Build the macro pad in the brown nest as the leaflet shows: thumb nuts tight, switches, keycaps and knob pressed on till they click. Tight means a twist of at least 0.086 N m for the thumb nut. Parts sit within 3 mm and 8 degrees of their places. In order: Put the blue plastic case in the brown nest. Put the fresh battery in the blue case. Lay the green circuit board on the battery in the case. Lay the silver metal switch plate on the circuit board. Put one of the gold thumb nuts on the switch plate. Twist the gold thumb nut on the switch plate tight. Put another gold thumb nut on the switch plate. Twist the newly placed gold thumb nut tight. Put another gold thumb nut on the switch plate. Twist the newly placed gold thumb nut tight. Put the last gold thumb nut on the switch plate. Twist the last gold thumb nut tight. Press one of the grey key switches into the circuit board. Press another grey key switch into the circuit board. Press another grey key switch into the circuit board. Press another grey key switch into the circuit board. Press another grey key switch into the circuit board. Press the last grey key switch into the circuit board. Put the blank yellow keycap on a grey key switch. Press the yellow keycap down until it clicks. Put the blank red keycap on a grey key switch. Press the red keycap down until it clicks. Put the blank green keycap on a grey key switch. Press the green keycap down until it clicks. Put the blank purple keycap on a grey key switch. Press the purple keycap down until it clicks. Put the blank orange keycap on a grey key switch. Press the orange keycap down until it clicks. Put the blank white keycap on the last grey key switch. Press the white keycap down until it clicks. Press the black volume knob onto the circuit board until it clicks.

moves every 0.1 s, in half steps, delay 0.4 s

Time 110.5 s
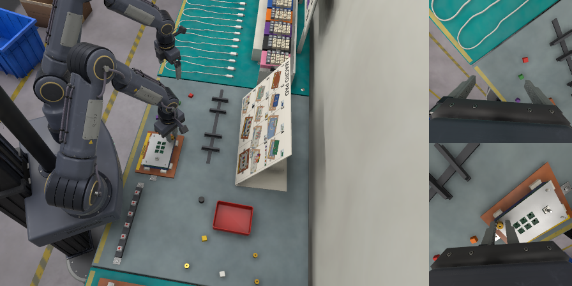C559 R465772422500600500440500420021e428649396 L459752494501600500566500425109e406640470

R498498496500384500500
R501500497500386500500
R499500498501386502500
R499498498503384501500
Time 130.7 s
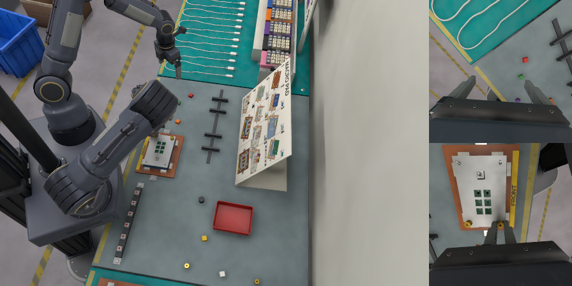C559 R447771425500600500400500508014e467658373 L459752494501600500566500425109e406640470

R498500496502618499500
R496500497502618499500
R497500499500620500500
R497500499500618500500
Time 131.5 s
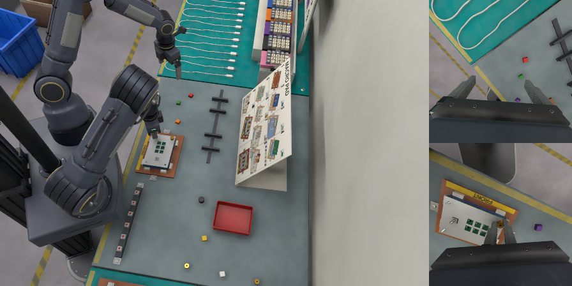C559 R447771425500600500477500597014e455650379 L459752494501600500566500425109e406641469

R496500502500620500500e452490525
R496500502500618500500
R498500501502620499500
R499500503502618499500
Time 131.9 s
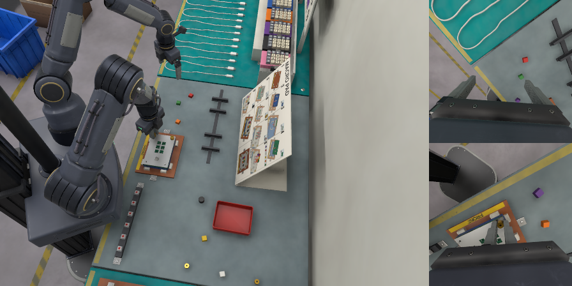C559 R447771425500600500561500579014e446647383 L459752494501600500566500425109e406641469

R499500503502618499500
R499500503502618499500
R501500502502618499500
R501500502500618500500
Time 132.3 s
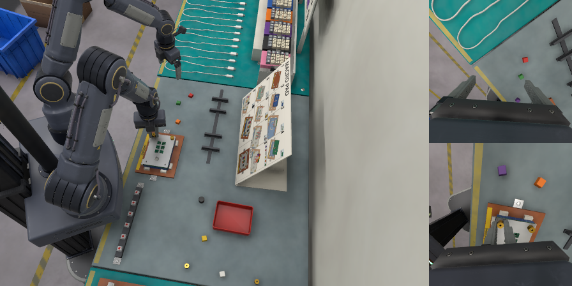C559 R447771425500600499600500501014e435645388 L459752494501600500566500425109e406641469

R501500502500620500500e447510527
R500500500501620497500
R500500500501618497500
R500500500500620500500
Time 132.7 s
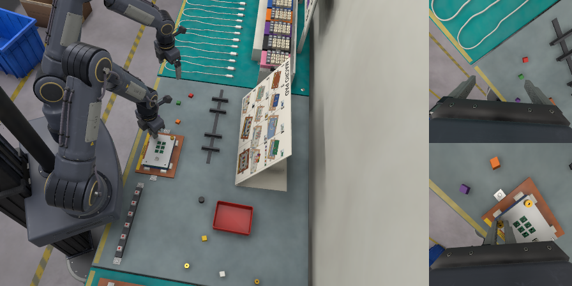C559 R447771425500600500564500423014e426645392 L459752494501600500566500425109e406641470

R500500500500620500500
R499500498500618500500
R499500498499618498500
R499500498499616498500
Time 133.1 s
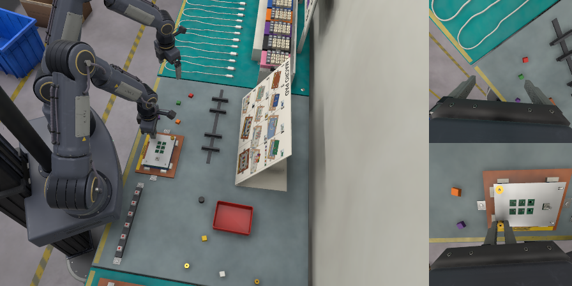C559 R447771425500600500479500402014e414647397 L459752494501600500566500425109e406640470

R498500496500612500510
R498500496500570500507
R498500496500526500500
hold
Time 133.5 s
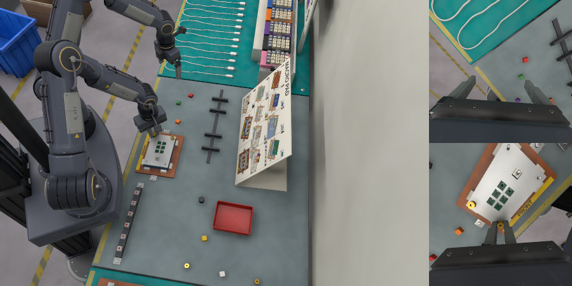C559 R447772426500600500411500455014e404652402 L459752494501600500566500425109e406640470

hold
hold
hold
hold
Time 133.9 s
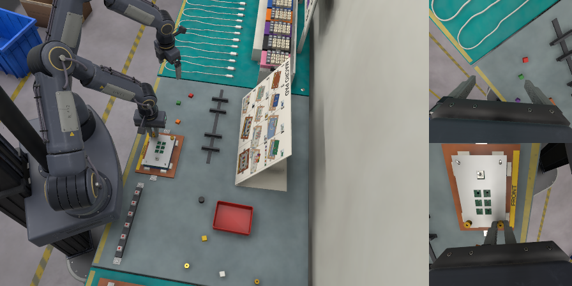C559 R447772425499600500400499508017e398655404 L459752494501600500566500425109e406640470

R499498498500450500500e513492495
R499498498500400500500
R499498498502380499500
R501500497502380499500
R499498498500382500500
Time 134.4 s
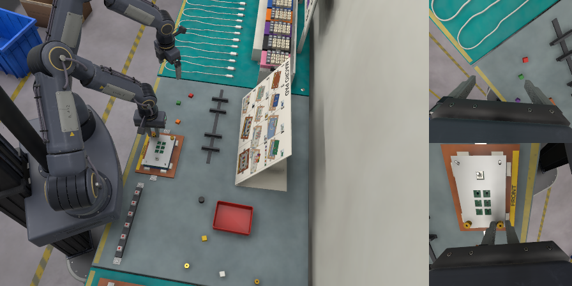C559 R447772425500600500400500504021e398655404 L459752494501600500566500425109e406640470

R499498498500382500500
R499498498500380500500
R498498496500382500500
R499498498500382500500
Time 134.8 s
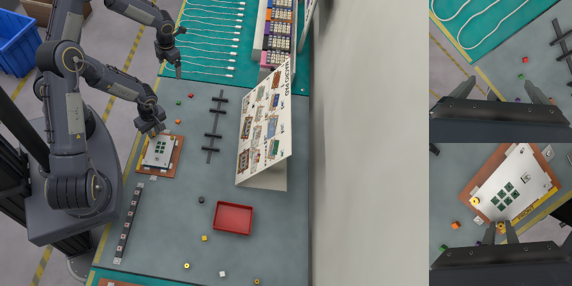C559 R447772425500600500434500425021e407650400 L459752494501600500566500425109e406640470

R499500498500382500500
R499500498501382502500e545496482
R499498498501380502500
R499498498500380500500
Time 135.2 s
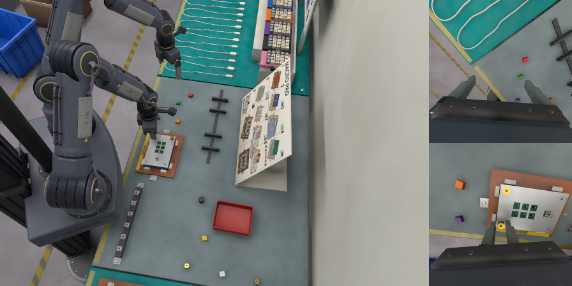C559 R447771425500600500517500402021e418646396 L459752494501600500566500425109e406640470

R499498498500380500500
R498500496500380500500
R498500496502384499500
R499498498502384499500
